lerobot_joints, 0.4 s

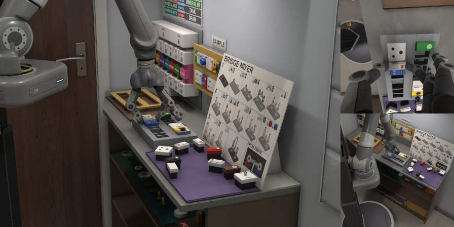R joints -55 34 -5 122 0 25 3, 348 354 61, 3 3 -100, 81 59 4, 39, tips 0 -32 175, 30 98 175, 0 30 177, -30 98 176. Torso joints 854. Base. Camera 1068 -1284 633, -35 89 -30, 93 36 0
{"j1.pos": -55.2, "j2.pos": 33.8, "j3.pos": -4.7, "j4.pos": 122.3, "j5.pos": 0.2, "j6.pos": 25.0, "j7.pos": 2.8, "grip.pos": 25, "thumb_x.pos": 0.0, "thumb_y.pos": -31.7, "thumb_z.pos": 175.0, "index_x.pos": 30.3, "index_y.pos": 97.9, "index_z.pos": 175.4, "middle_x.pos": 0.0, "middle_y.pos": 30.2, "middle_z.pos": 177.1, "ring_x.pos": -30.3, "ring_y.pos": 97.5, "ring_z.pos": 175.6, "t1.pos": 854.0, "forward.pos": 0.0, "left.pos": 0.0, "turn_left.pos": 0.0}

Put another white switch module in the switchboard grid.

{"j1.pos": -55.3, "j2.pos": 33.3, "j3.pos": -4.8, "j4.pos": 122.3, "j5.pos": 0.0, "j6.pos": 25.6, "j7.pos": 2.8, "grip.pos": 28, "thumb_x.pos": 0.0, "thumb_y.pos": -34.2, "thumb_z.pos": 175.1, "index_x.pos": 30.3, "index_y.pos": 98.0, "index_z.pos": 175.3, "middle_x.pos": 0.0, "middle_y.pos": 32.6, "middle_z.pos": 177.3, "ring_x.pos": -30.3, "ring_y.pos": 97.7, "ring_z.pos": 175.5, "t1.pos": 853.8, "forward.pos": 0.2, "left.pos": 0.0, "turn_left.pos": 0.0}
